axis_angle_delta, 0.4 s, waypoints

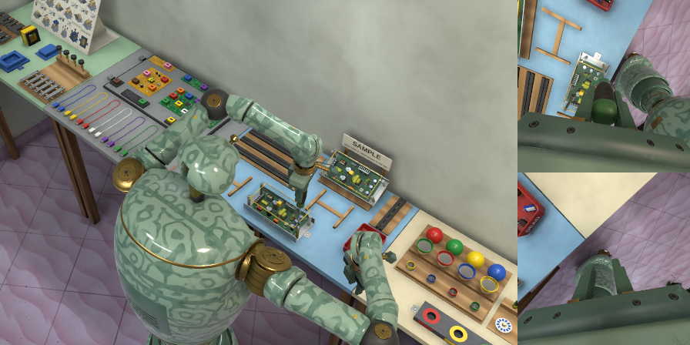R 332 -385 121, 1 0 -100, -47 -88 0, 28. L 433 -102 228, 0 -1 -100, -98 -20 0, 29. Base. Camera -557 -688 1602, 53 40 -75, 63 -78 2

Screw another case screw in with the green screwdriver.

right position: 0.0 0.0 0.0
left position: -0.2 -0.2 0.1; rotation: 0.00 0.02 1.00 54.3; gripper: 1.9
base: 0.0 0.0 0.0
